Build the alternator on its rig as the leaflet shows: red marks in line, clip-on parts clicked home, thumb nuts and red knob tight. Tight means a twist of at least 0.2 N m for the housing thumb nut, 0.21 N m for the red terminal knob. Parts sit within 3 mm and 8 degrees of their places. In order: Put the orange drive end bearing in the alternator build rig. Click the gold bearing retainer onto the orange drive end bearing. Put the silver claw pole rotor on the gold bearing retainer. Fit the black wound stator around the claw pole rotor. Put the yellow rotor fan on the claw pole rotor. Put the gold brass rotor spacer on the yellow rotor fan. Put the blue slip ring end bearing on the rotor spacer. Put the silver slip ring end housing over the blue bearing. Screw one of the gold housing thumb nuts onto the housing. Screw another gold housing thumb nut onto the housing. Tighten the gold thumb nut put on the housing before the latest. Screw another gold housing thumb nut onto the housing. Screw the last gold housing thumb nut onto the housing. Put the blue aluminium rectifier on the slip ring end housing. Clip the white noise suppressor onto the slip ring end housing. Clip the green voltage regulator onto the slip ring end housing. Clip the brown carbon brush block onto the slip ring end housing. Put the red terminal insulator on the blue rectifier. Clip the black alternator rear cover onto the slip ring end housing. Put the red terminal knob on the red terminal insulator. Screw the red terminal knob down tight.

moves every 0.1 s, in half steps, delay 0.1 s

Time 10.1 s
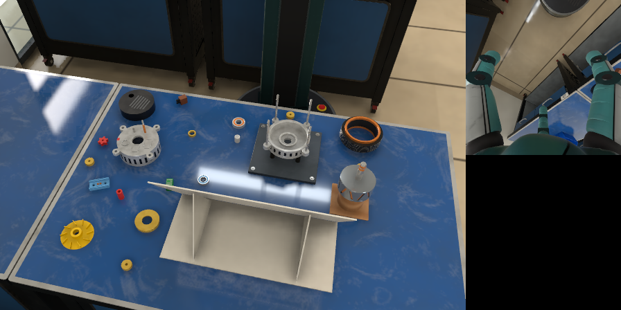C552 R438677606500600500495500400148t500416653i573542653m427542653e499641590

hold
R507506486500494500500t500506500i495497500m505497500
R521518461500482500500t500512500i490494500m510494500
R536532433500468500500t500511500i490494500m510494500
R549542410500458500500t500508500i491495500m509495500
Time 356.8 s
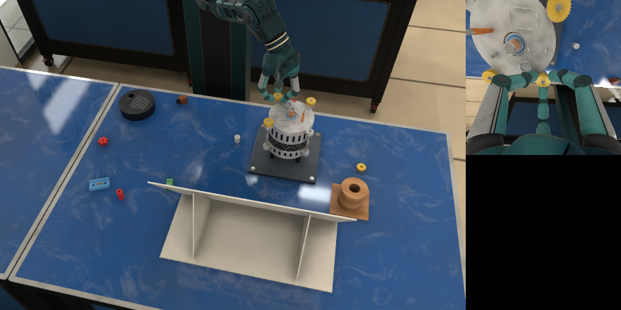C552 R528705461500600500425500567021t500481651i516509651m484509651e484667526

R500500500500458500500t500499500
R500500500502412501500t500499500
R500500500500388500500
R500500500500384500500t500498501i502501501m501500501
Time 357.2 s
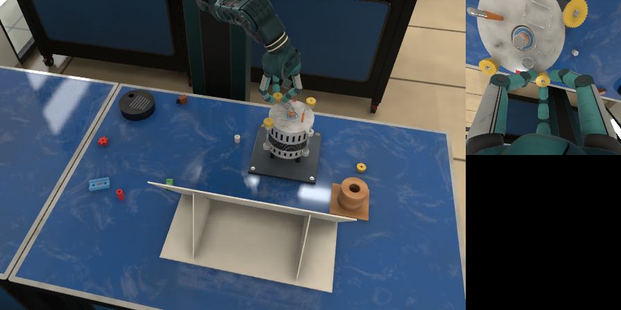C552 R528705461499600500406499535024t500479652i517510651m482510652e484666525

R500500500500386500500t500500501i500500501m501500500
R501500498501394498500t500504499i495497498m505497498
R501500498503432499500t500508497i490494496m509495496
R500500500503482499500t500508496i490494495m510494495
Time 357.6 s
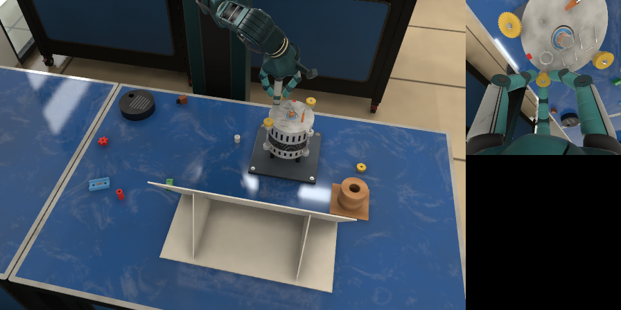C552 R529705461500600499409500459023t500480652i517510652m483510652e487662514

R500498500502542501500t500507497
R500498500500590500500m510494495
R500498500500612500500
R499498502500614500500
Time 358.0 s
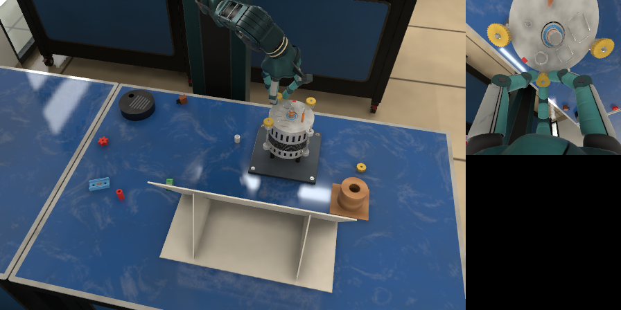C552 R528705461500600501401500485021t500481651i516509651m484509652e486663517

R500500500499614502500
R500500500497606501500t500505498i493496497m507496497
R500498500498568499500t500502499i498499499m502499499
R500498500498518499500t500499500i501500500m499500500
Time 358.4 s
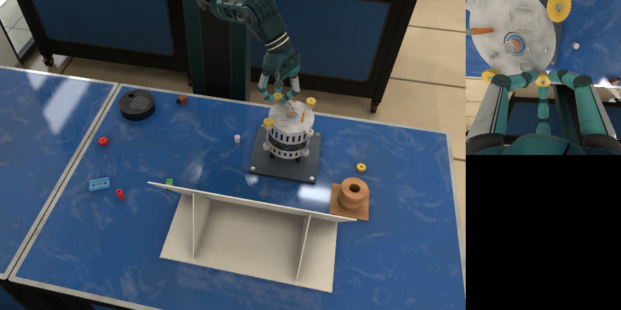C552 R528705461500600501421499562021t500481651i516509651m484509652e484666526

R500500500500458500500t500499500
R500500500500410500500t500499500
R500500500500388500500
R500500500500386500500
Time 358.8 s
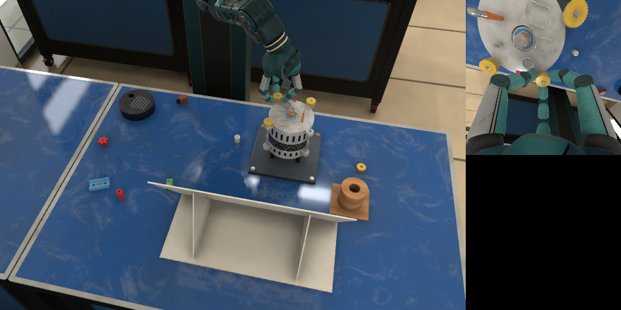C552 R528705461500600500410500544024t500479652i517510652m482510652e484666525

R500500500500386500500t500503499i496498498m505497498
R500500500501392498500t500507498i492495496m509495496
R501500498503432499500t500507497i490494495m510494495
R501498498502484501500i491495496m509495496
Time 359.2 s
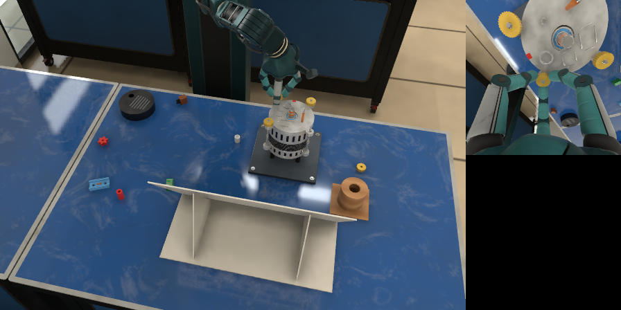C552 R528705461500600499409500458021t500480651i516509651m484509651e487662514

R500498500500542500500
R500500500500588500500
R500500500500610500500
R500498500500614500500
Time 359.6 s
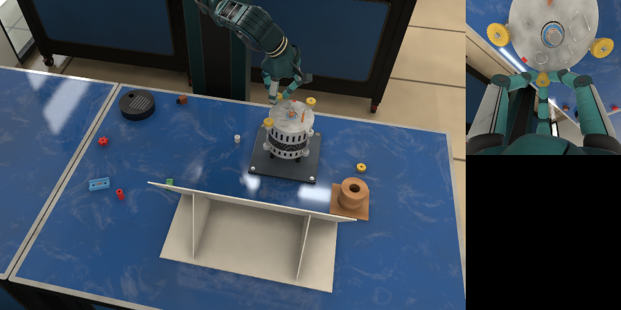C552 R528705461500600500401500485021t500480651i516509651m484509651e486663517

R500500500498614499500
R500500500498608499500
R501498498498568499500
hold
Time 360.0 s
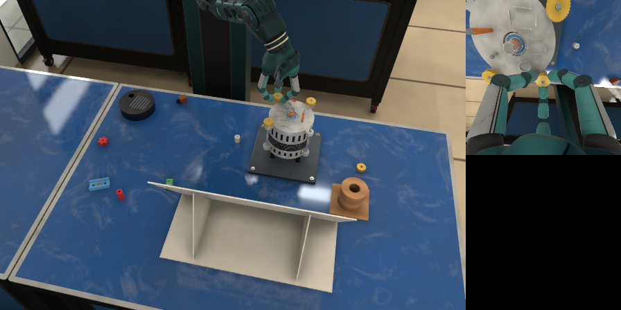C552 R528705461500600500426500567021t500480651i516509651m484509652e484667527

R501498498
hold
Rt500504499i494496498m507496497
Rt500501499i498499499m502499499
R500500500500492500500t500499500i501500500m499500500
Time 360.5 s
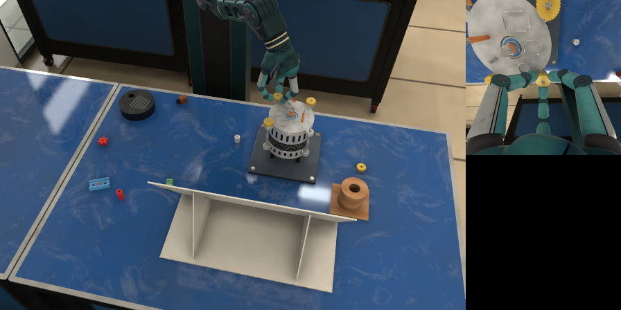C552 R528705461500600500429500570021t500481651i516509651m484509652e484667528

R500500500502452501500
R500500500502410501500
R500500500500390500500
R500500500500386500500t500499501
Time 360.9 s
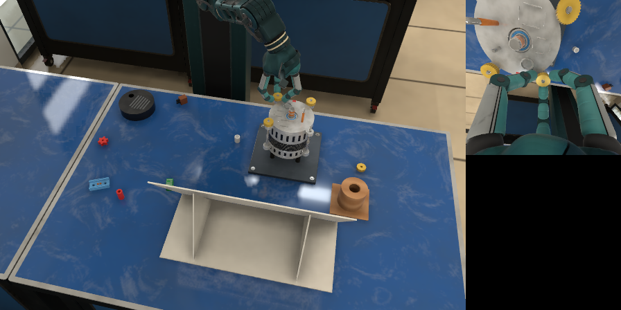C552 R528705461499600500410499543024t500479651i518510652m483510652e484666525

R500500500501386498500t500502499i496498498m505497498
R501500498501394498500t500506498i492495496m509495496
R501500498501432498500t500507497i490494496m510494495
R500500500502482501500i491495496
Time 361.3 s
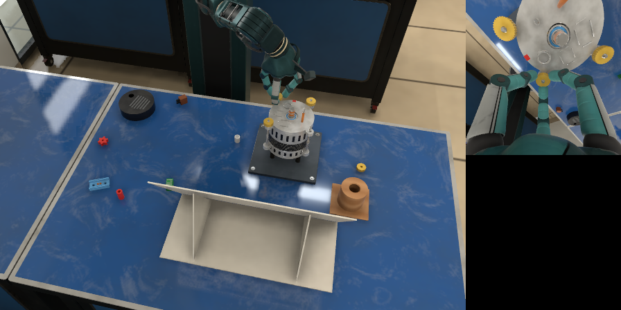C552 R528705461500600499406500465022t500480651i516510651m484509652e487662514

R500500500502544501500
R500500500502590501500
R500500500500610500500t500505498
R500500500500614500500
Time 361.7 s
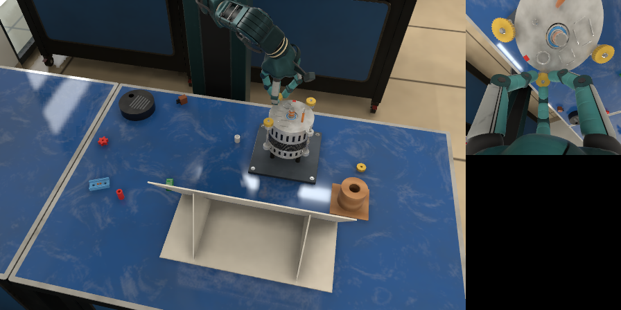C552 R528705461500600501401500485021t500480651i516509651m484509651e486663517

R500500500497614501500
R500500500497606501500t500504499i494497498m507496497
R500498500498568499500t500501499i498499499m503499499
R500500500500516500500t500499500i501500500m499500500
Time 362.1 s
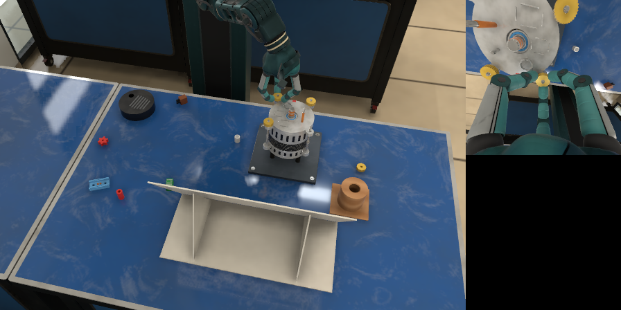C552 R528705461500600500421500562021t500480651i516509651m484509651e484667527

R500500500500456500500
R500500500500412500500
R500500500500390500500
R500500500500386500500t500499501i500500501
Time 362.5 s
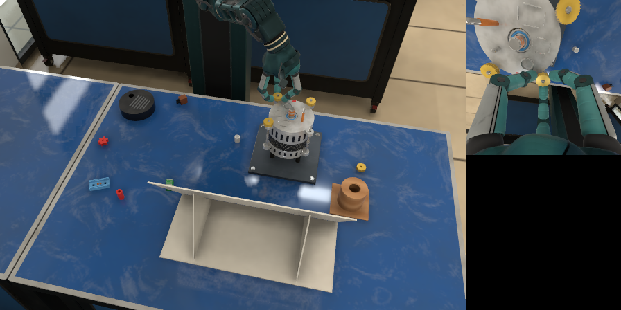C552 R528705461500600500410500544024t500479651i517510651m483510652e484666525

R501500498501386498500t500502499i496498498m505497498
R501500498501392498500t500506498i492495496m509495496
R501500498501432498500t500507497i490494495m510494495
R501498498502482501500m509495496
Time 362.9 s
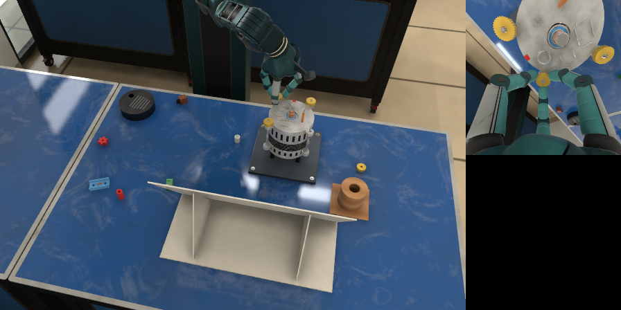C552 R528705461500600500404500473023t500479651i517510651m484509651e487662514

R500498500501544503500
R500500500499590502500
R500500500500610500500
R500500500498614499500
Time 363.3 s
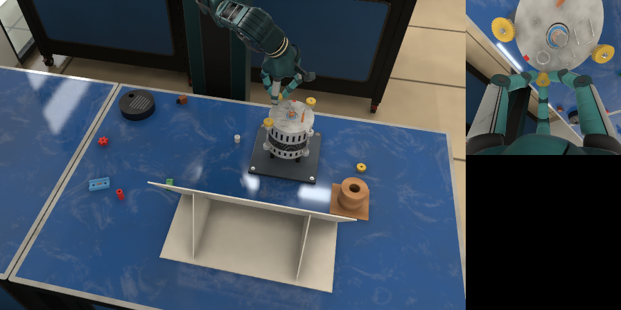C552 R528705461499600500401499485021t500481651i516509651m484509651e486663517

R500500500498614499500
R500498500498606499500t500504499i494497498m507496497
R501498498498568499500t500501499i498499499m502499499
R500500500500518500500t500499500i501500500m499500500
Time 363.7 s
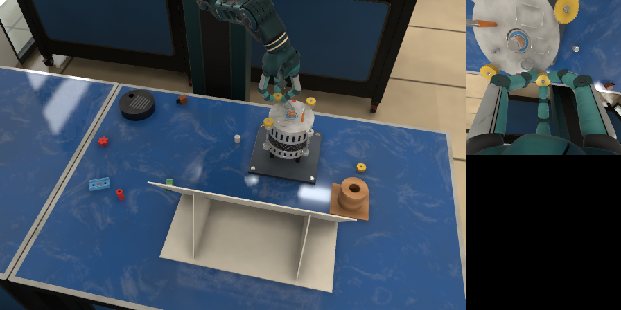C552 R528705461500600500421500561021t500480651i516509651m484509651e484667527

R500500500500458500500
R500500500500412500500
R500500500500390500500
R500500500500384500500t500498501
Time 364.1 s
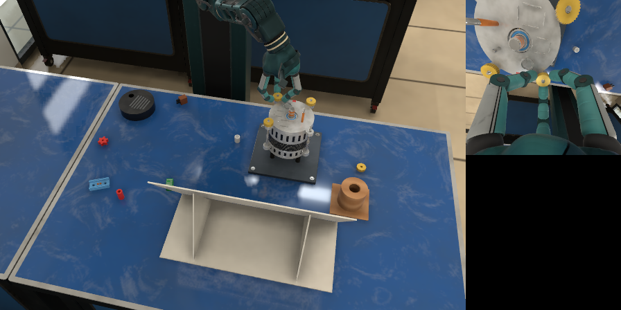C552 R528705461500600500410500544024t500479651i518510652m483510652e484666525

R500500500500384500500t500502499i496498498m505497498
R501500498501392498500t500505498i492495496m509495496
R501500498503432499500t500507498i490494496m510494496
R501498498502482501500i491495496
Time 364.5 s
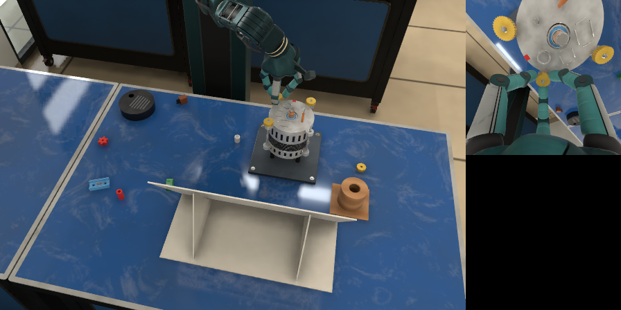C552 R528705461500600499406500465022t500480651i517510651m484509651e487662514

R500500500502544501500m509495495
R500500500500590500500t500505498
R500500500500612500500
R500500500500614500500
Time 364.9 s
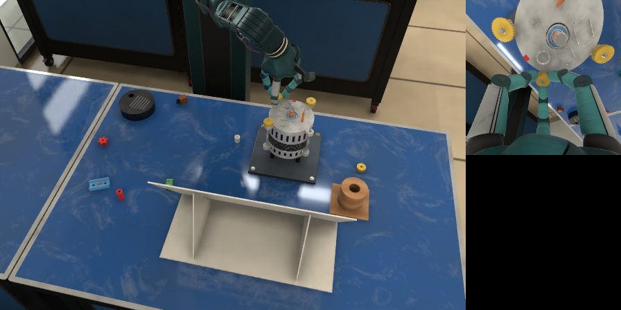C552 R528705461500600500403500475021t500480651i516509651m484509651e486663517

R500500500500614500500
R500500500497606501500
R501500498497568501500
R501498498498526499500
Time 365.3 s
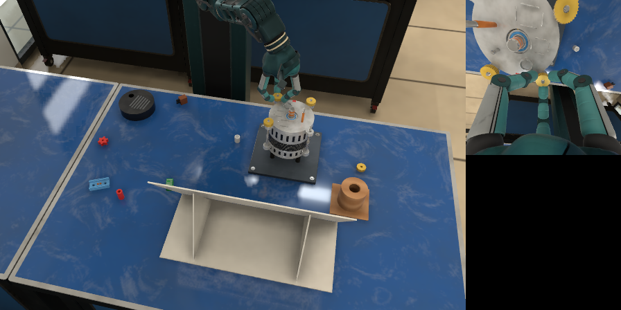C552 R528705461500600501416499555021t500480651i516509651m484509651e484667526

hold
R501500498
Rt500504498i493497497m508495496
Rt500503499i494497498m507496497
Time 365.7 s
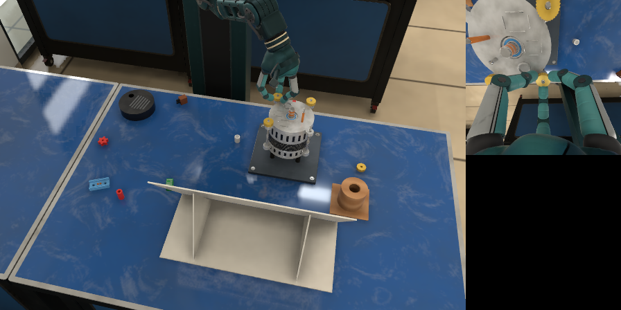C552 R528705461500600500429500570021t500481651i516509651m484509651e484667528

Rt500501499i498499499m502499499
R500500500502490501500t500499500i500500499m499500500
R500500500502452501500i500500499
R500500500500412500500
R498500499500390500500
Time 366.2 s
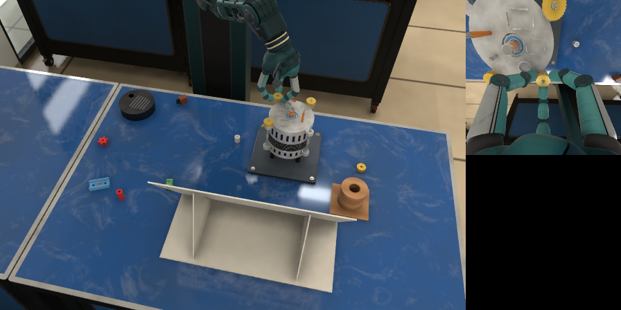C552 R529705461500600500420500560024t500479651i517510651m483510652e484666526

R500500500500386500500t500499501i501501501
R500500500501386498500t500502499i497498499m504498498
R501500498503394499500t500506498i493496497m508495496
R501500498503432499500t500507497i491495496m509495496
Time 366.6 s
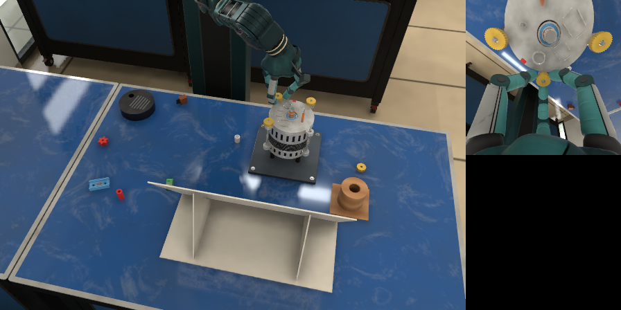C552 R528705461500600499401500483024t500479652i518510651m483510651e486664517

R500500500500482500500m509495496
R500500500500542500500t500505498
R500500500502588501500
R500500500500610500500
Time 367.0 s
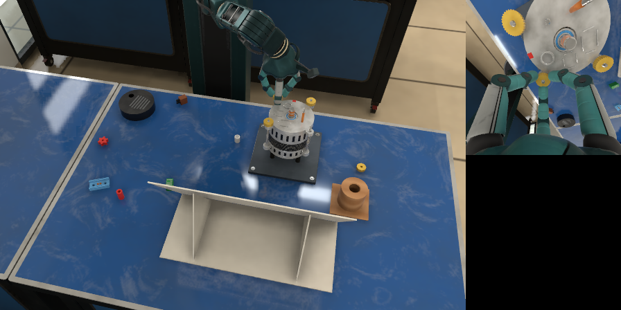C552 R528705461500600500406500466021t500481651i516509651m484509651e487662514

R500500500499616502500
R500500500499614502500
R500500500498606499500
R500498500498568499500
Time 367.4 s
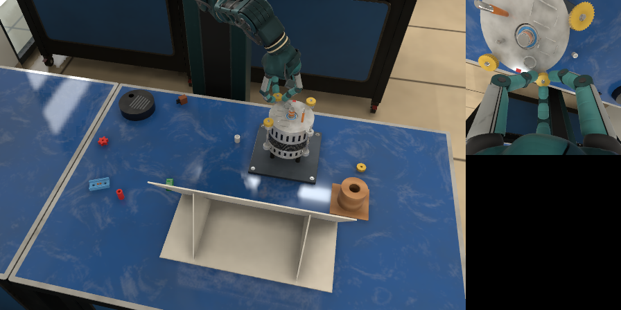C552 R528705461499600501411499546021t500481651i516509651m484509651e484666525

R500498500498526499500
hold
hold
Rt500504499i494497498m507496497
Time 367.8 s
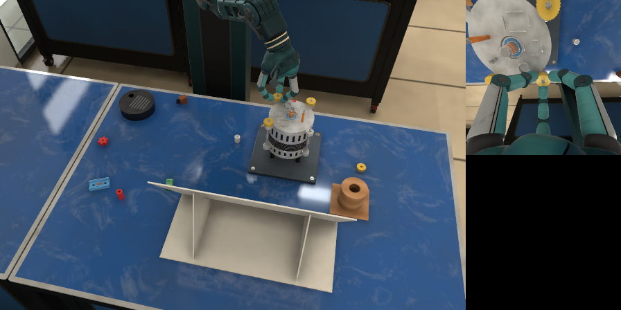C552 R529705461500600500429500570021t500481651i516509651m484509651e484667528

R500500500500492500500t500501499i498499499m502499499
R500500500502452501500t500499500i501500500m499500500
R498500499502412501500
R499500497500390500500
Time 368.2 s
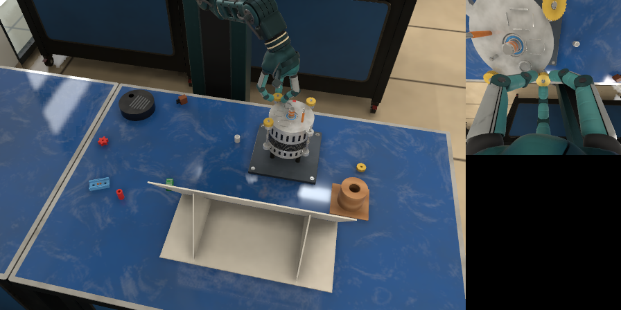C552 R529705461500600500420500560023t500479651i517510651m484509651e484666526

R500500500500386500500t500499501i500500501m500500501
R500500500501386498500t500502500i496498499m504498499
R500500500501394498500t500506498i492495497m508495497
R500500500503432499500t500507497i491495495m510494495
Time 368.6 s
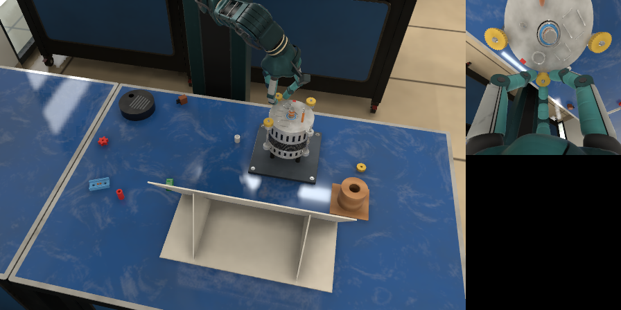C552 R528705461500600499401499483024t500479652i517510652m483510652e486663517

R500500500502482501500
R500500500502542501500
R500500500500588500500i493496497
R499500502500610500500
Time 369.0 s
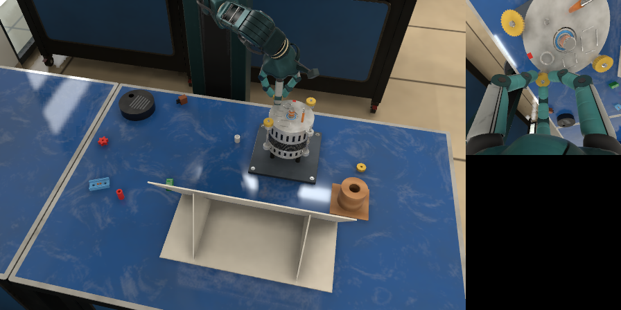C552 R528705461500600500409500459021t500480651i516509651m484509651e487662514

R500498500500614500500
R500500500500614500500
R502500501497606501500
R503500499497568501500
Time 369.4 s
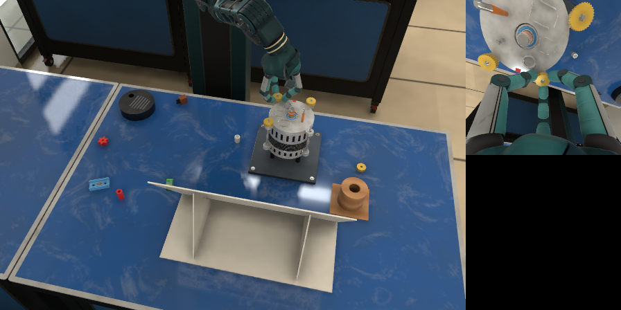C552 R528705461500600501411499545021t500480651i515509651m484509651e484666524

R503500499498526499500
hold
hold
Rt500504498i494497497m506496497
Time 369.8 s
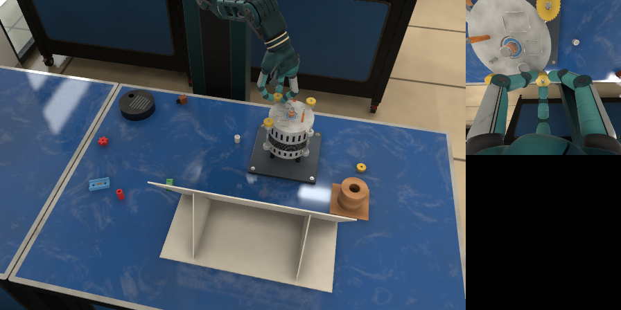C552 R528705461500600500429500570021t500480651i516509651m484509651e484667528

R501502498500492500500t500501499i498499499m502499499
R500502500502454501500t500499500i501500500m499500500
R500502500502412501500t500498500i501501500
R500502500500390500500t500498500i502501500m499501500
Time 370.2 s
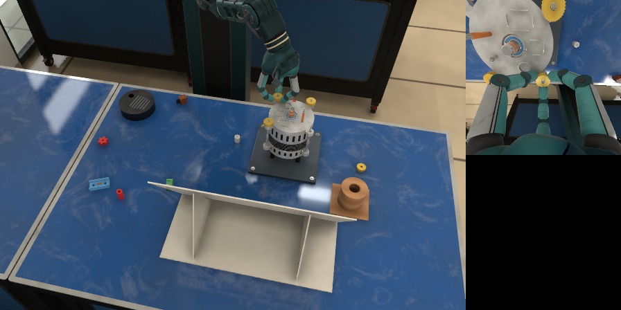C552 R528705461500600500425500566022t500480651i516509651m483510652e484667526

R501502498501386498500t500498500i502501500m498501500
R500500500501384498500
R500498500501392498500i502501500m498501500
R502498501503432499500i502501500m498501500
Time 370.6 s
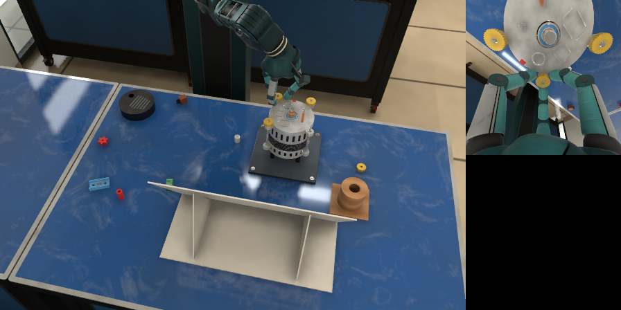C552 R528705461500600499401500483028t500477651i519511651m481511652e486663517

R500500500502474501500t500499501i502501501m498501501
Rt500498501i502501501m498501501
hold
Rt500502500i499499500m502499500
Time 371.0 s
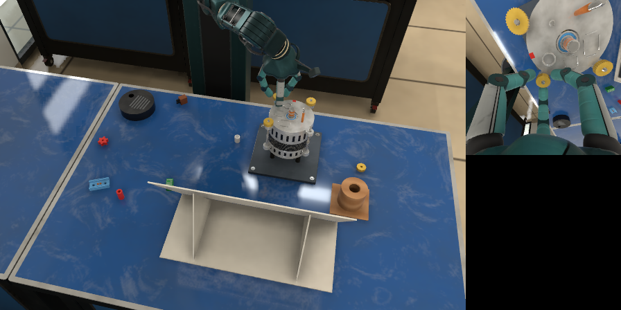C552 R529705461500600500411500454031t500476652i520512652m479512652e488661512

R500500500t500508500i496498500m504497500
Rt500504500
Rt500504500i496498500m504497500
Rt500499500i496498500m505497500
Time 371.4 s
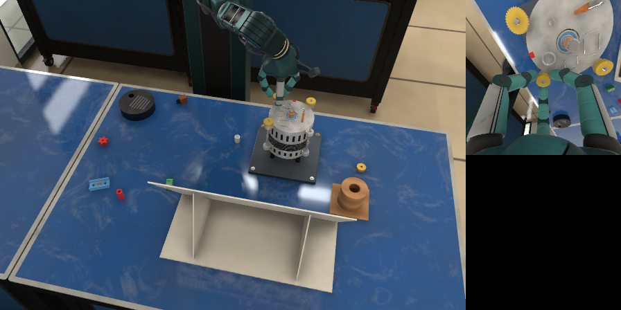C552 R529705461500600500411500454024t500480652i518510652m482510653e488661512

Ri499499500m501500500
Rt500514493i483490490m518490489
Rt500529484i467481475m533481473
R500500500500508500500t500536474i458476459m542476458
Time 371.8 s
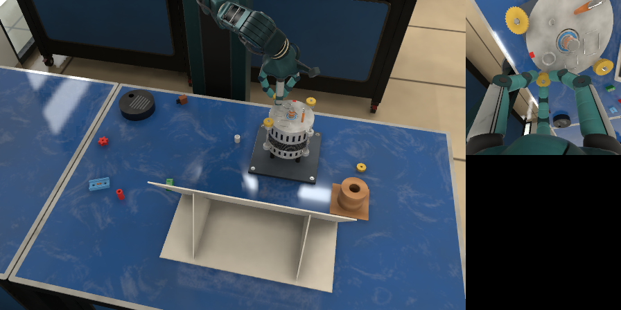C552 R528705461500600500411500454020t500482652i516509652m485509652e488661512

R500498500500546500500t500535475i459477461m541476460
R500498500500582500500
R500498500498564499500t500534476
R500498500498526499500
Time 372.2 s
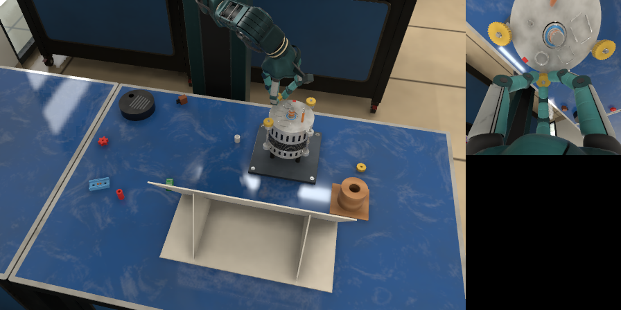C552 R529705461500600500401500489018t500483651i515509651m485509651e486663516

hold
hold
R498498499500548500500
R498498499500586500500
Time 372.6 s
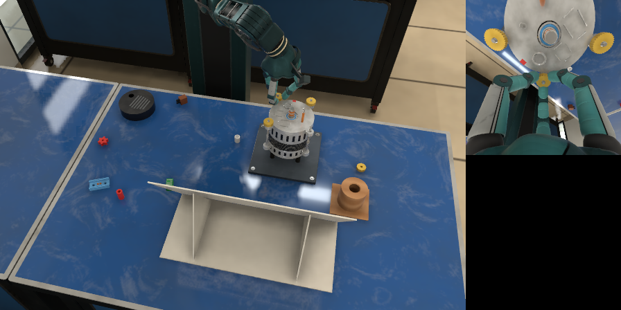C552 R529705461500600500400500497018t500483651i515509651m485509651e486664518

R500498500498568499500
hold
R500498500500506500500
hold
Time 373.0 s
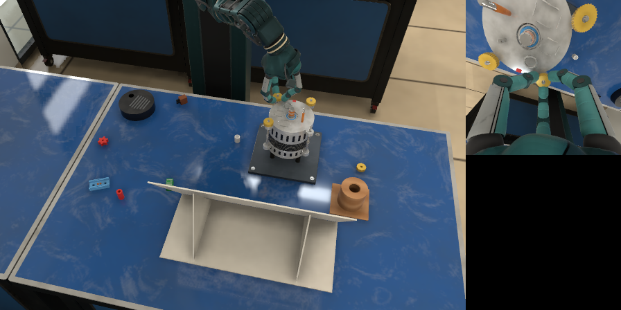C552 R529705461500600500406500534018t500483651i515509651m485509651e484666524

hold
R500498500500528500500
R498498499500550500500
R498498499500540500500
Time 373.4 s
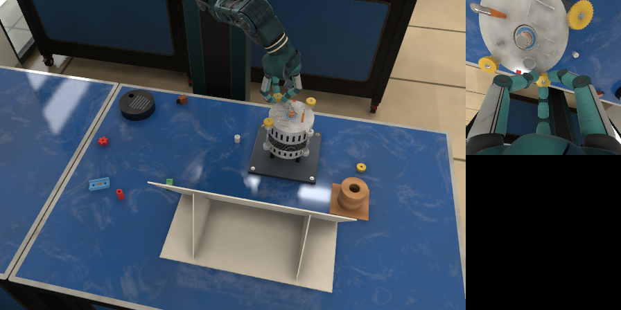C552 R529705461500600500410500544018t500483651i515509651m485509651e484666524

hold
hold
hold
hold
R500498500500526500500i459478461m541477461
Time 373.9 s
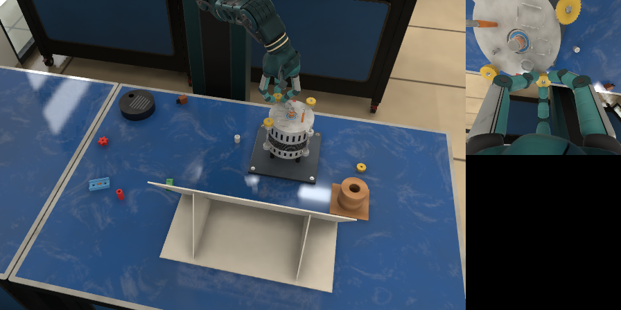C552 R529705461500600500416500554018t500483651i515509651m485509651e484666526

R500498500500544500500
R500498500498536499500
Ri459478461m542477461
Ri459478461m542478461
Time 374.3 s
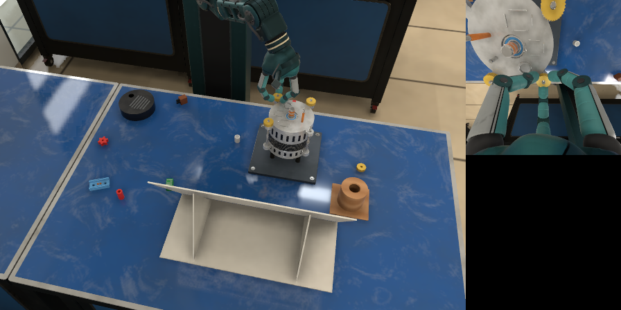C552 R529705461500600500427500568018t500483651i515509651m485509651e484667527

Ri459478461m542478461
Rt500527483i466482473m534482473
Rt500510495i487493493m513493493
Rt500499500i500500501m500500501
Rt500499500i501500500m499500500
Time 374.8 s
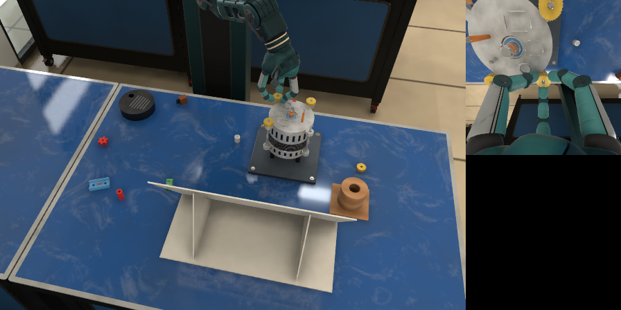C552 R529705461500600500428500569019t500482651i516509651m485509652e484667528

Rt500499500i501501500m499500500
Rt500499500i501501499m499500499
Rt500497499i502501499m498501499
Ri502501499
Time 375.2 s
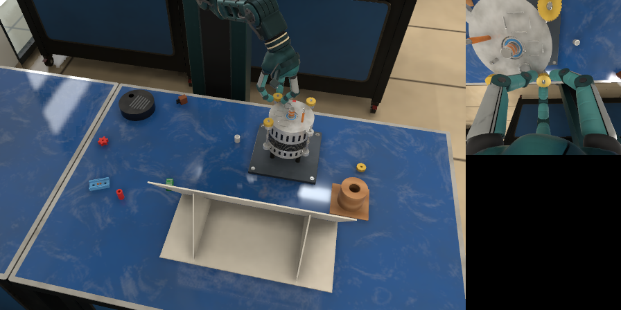C552 R529705461500600500429501570025t500480651i518511652m482511652e484667528

Rt500499500
Rt500499500i501501500m498501500
Rt500500501
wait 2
R497500501502454501500t500499500
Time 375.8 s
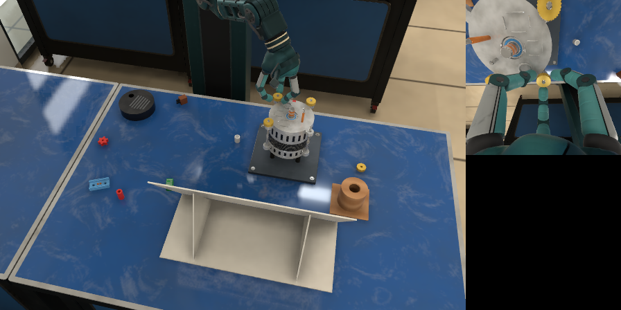C552 R529705461500600500429501570029t500478651i520512651m479512652e484667528

R497500501502406501500
R499500497500386500500t500499500
R501500498500386500500t500498501i501501501
R501500498501386498500m499500501
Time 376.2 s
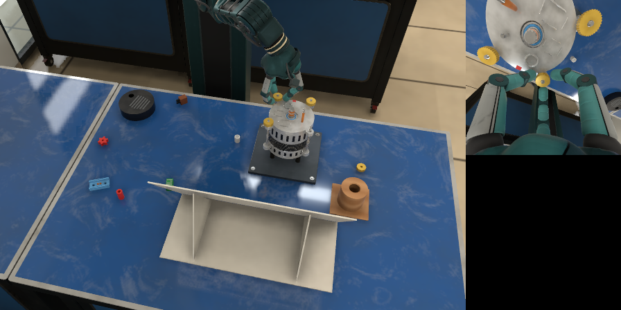C552 R528705461499600500401499514030t500477651i520512651m479512652e484665523

R501500498501394498500t500498501
R500498500501432498500
R500498500i501501501
R500500500502496501500
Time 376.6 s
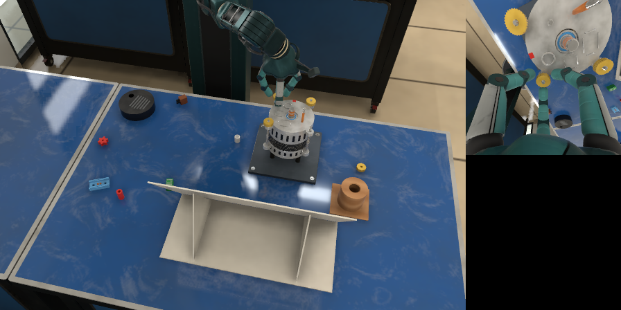C552 R529705461501600500411500454033t500475652i521512652m478513653e487662513

hold
hold
Rt500503500i497498500m503498500
Rt500505500i495497500m505497500
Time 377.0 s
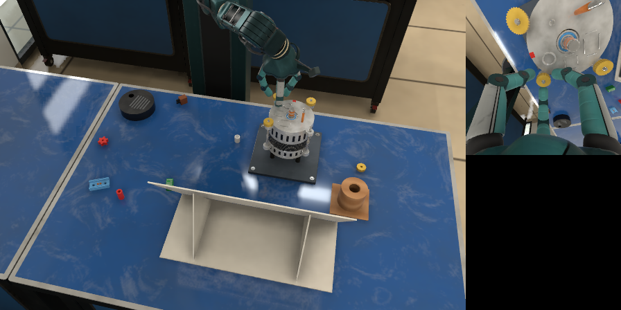C552 R529705461500600500411500454033t500475652i522513653m478512653e488661512

Rt500505500m505497500
Rt500505500i495497500m505497500
Rt500505500i495497500m502499500
Rt500512494i485491492m516491491
